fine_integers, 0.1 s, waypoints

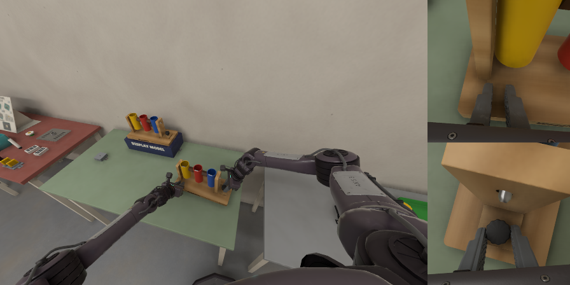R 528 -210 59, 12 37 -92, 95 -31 0, 29. L 639 29 38, 63 -45 -63, -59 -81 0, 14. Base. Camera 136 -24 798, 71 -21 -68, -28 -96 0
52811,-21020,5932,-23166,-16849,-4712,2877,63883,2882,3830,24950,-8097,11817,1441,0,0,0

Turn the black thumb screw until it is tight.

52483,-20692,5942,-28423,-8522,-5815,2277,63623,3053,3242,25074,-8144,11631,1481,9,8,-3
